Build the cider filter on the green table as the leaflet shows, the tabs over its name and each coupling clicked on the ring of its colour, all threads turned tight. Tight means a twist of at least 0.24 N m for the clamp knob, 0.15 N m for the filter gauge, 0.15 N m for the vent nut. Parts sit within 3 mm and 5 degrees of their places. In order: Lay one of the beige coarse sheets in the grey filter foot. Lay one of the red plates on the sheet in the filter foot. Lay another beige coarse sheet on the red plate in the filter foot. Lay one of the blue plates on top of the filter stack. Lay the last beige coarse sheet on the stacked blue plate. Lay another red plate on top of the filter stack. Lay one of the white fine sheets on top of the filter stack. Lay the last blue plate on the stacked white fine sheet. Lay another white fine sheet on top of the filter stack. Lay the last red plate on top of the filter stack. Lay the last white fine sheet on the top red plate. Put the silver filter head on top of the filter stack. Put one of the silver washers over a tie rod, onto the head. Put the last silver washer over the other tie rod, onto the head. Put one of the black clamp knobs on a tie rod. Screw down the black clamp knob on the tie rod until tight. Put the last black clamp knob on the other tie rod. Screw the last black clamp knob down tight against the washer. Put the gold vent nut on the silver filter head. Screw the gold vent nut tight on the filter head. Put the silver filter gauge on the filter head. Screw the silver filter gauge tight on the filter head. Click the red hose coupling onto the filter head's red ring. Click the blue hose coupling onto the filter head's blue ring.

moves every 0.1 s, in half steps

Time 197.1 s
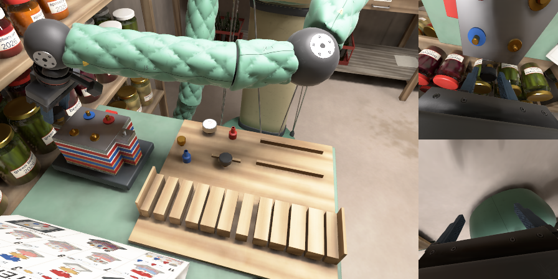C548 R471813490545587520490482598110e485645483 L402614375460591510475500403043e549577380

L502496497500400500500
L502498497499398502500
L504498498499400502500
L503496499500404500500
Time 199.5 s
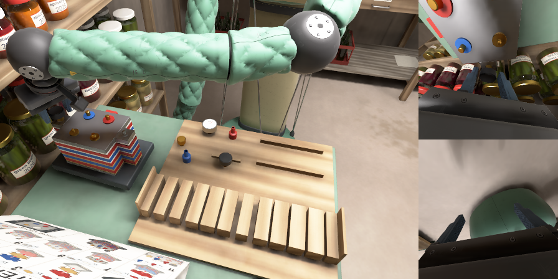C548 R471813490545587521490482598110e485645483 L403614375467591525439500421044e546568378

L497496501500402500500e520594537
L500498500500400500500
L501496498500402500500
L502496497499400502500
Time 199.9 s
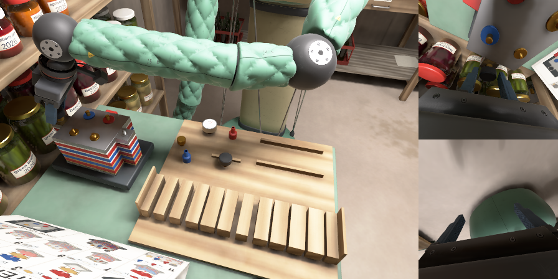C548 R471813490545587520490482598110e485645483 L402614374458591498505500400044e550582382

L504498498499402502500
L503498499500404500500
L503496499500420500500
L502496501500456500500
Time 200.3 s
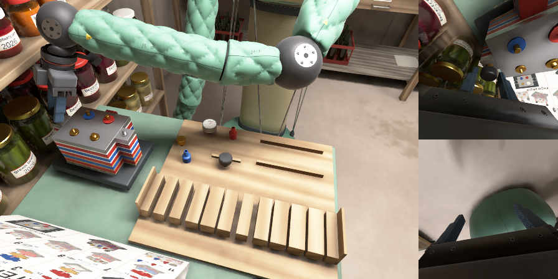C548 R471813490545587520490482598110e485645483 L402614374467591474561500421044e546586388

L504498500500492500486
L505496499500526500500
L504496500500552500500
L502496504500580500500
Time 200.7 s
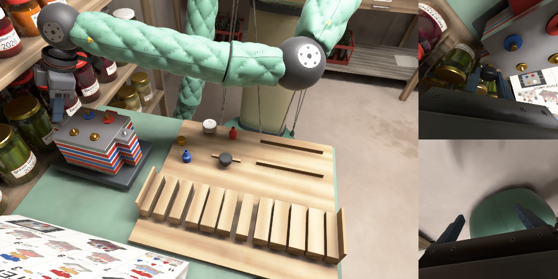C548 R471813490545587521490482598110e485645483 L402614374462591482542500409034e547586387

L504496505500598500500e518464464
L504496505500602500500
L504496505500602500500e494446471
L506496506500600500500e481416464
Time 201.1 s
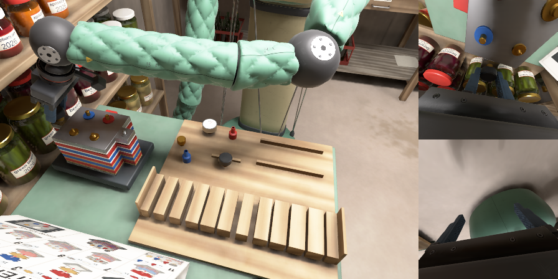C548 R471813490545587521490482598110e485645484 L402614375459591512473501404034e550579380

L507496504500598500500e467402469
L506496501498586499500e454430497
L505496503497574501500
L505494503499562502500
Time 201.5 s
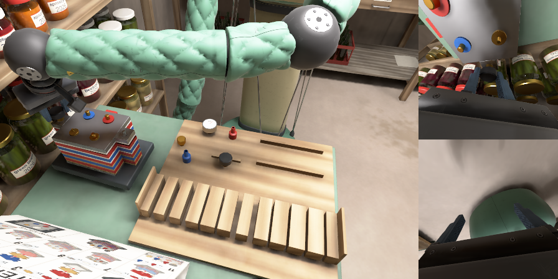C548 R471813490545587520490482598110e484645484 L402615375471591531427500432035e545565377

L506494501499554502500
L504494500500550500500
L504494500500548500500
L504494500499540502500e454474524
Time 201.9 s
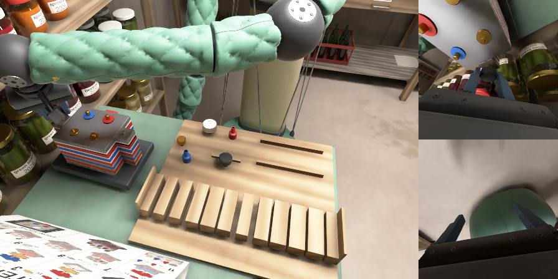C548 R471813490545587520490482598110e485645483 L403615376483590539409501458035e537562381

hold
L505494499499510502500
hold
L503494499
hold
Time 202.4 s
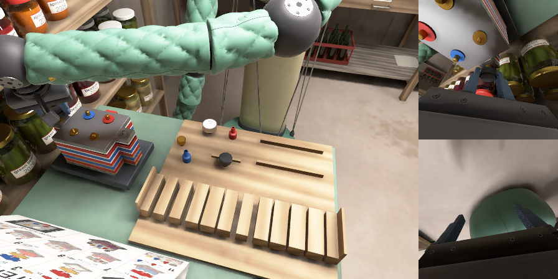C548 R471813490545587521490482598110e485645484 L403615375484590540407500462035e536561381

hold
L503496502500500500500
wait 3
L503496502500500500510
L503496502500500500509
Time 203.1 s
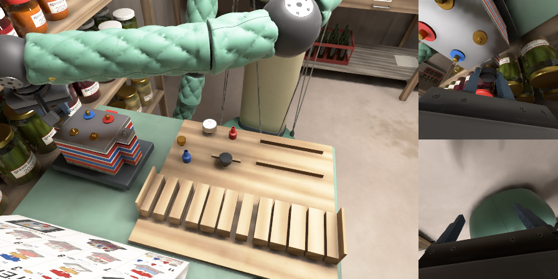C548 R471813490545587521490482598110e485645484 L403615375484590539408500462037e536561381

hold
hold
L503486502500502500500
L503460502499504502500
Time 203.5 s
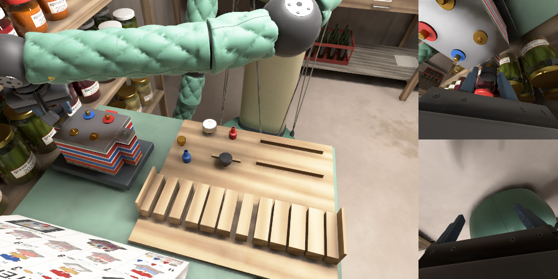C548 R471813490545587521490482598110e485645484 L403613375485590540407501463044e536560381

L503428499
L505398499
L522394499498496496500e502450480
L556426495496484491500e537472464
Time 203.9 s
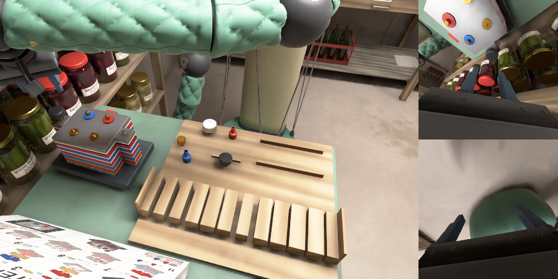C548 R471813490545587520490482598110e485645484 L405595375485591538408501462044e538553377

L592472488495474485508e573500452
L618518482494466483500e596522449
L628542481492464482500
L630554482492462482500
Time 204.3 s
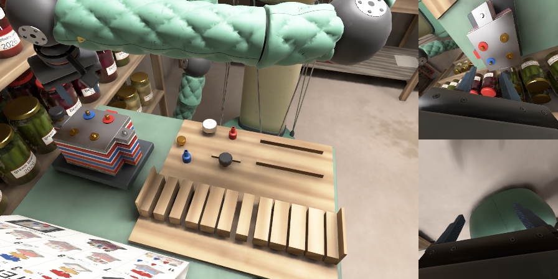C548 R471813490545587521490482598110e485645484 L429599371488595530420508441052e558555366

L629554484492462482500
L628552486491462483500e606526471
L631554485489460482500e613522475
L630550482490460485500e608520481
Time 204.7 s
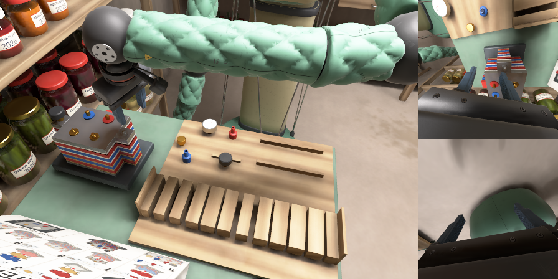C548 R471813490545587520490482598110e484645484 L454610368492598520441511420052e582560359

L629552484490460485500e606522487
L630554482489460487500e609522491
L629552484488460489500e608522497
L630552482487460490500e612520502
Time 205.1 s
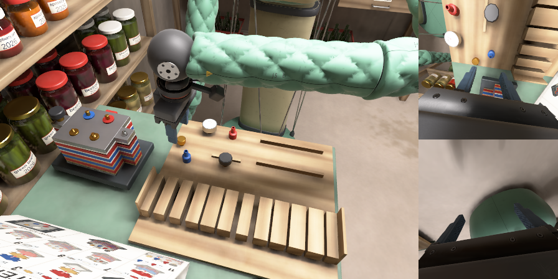C548 R471813490545587521490482598110e484645484 L481621364496599510467508406052e606564357

L627550483487460490500e607518506
L622548484489462491500e601516509
L606546487491468492500
L569542491493478496500
